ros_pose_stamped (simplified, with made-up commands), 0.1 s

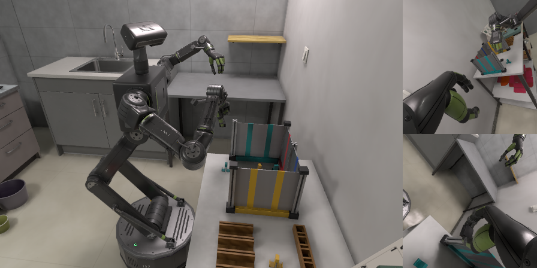R 394 -6 216, 27 1 -96, -9 100 -1, 24, tips 15 27 124, 24 66 125, 9 66 125, -10 41 58, -21 41 52. L 341 425 337, 22 -26 -94, -60 72 -35, 44, tips 15 -17 124, 23 -76 125, 6 -76 125, -10 -40 66, -21 -39 60. Base. Camera 427 -1115 793, -10 86 -50, 99 12 0
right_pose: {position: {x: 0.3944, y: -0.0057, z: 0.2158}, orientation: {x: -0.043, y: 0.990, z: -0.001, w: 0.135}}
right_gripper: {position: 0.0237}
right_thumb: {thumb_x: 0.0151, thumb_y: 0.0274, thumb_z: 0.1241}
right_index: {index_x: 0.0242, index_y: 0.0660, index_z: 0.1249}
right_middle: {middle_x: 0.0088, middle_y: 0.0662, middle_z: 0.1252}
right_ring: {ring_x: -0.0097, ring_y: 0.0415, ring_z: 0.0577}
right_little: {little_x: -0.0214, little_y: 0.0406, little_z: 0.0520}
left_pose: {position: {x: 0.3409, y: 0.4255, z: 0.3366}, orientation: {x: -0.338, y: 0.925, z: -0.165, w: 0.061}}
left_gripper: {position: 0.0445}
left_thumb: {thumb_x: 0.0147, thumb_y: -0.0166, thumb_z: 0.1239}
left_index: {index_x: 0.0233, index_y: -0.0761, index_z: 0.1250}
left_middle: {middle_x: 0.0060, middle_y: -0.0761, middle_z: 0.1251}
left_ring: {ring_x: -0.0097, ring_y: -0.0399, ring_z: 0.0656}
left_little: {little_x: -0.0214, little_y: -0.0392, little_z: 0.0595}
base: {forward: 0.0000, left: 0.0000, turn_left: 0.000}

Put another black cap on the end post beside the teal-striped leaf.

right_pose: {position: {x: 0.4105, y: -0.0017, z: 0.2409}, orientation: {x: -0.028, y: 0.992, z: -0.001, w: 0.124}}
right_gripper: {position: 0.0091}
right_thumb: {thumb_x: 0.0203, thumb_y: 0.0687, thumb_z: 0.1037}
right_index: {index_x: 0.0212, index_y: 0.0455, index_z: 0.1169}
right_middle: {middle_x: 0.0051, middle_y: 0.0436, middle_z: 0.1146}
right_ring: {ring_x: -0.0102, ring_y: 0.0420, ring_z: 0.0565}
right_little: {little_x: -0.0211, little_y: 0.0407, little_z: 0.0519}
left_pose: {position: {x: 0.3409, y: 0.4255, z: 0.3367}, orientation: {x: -0.338, y: 0.925, z: -0.164, w: 0.062}}
left_gripper: {position: 0.0448}
left_thumb: {thumb_x: 0.0149, thumb_y: -0.0163, thumb_z: 0.1239}
left_index: {index_x: 0.0233, index_y: -0.0761, index_z: 0.1248}
left_middle: {middle_x: 0.0060, middle_y: -0.0760, middle_z: 0.1251}
left_ring: {ring_x: -0.0098, ring_y: -0.0399, ring_z: 0.0652}
left_little: {little_x: -0.0213, little_y: -0.0392, little_z: 0.0596}
base: {forward: -0.0002, left: -0.0003, turn_left: 0.000}
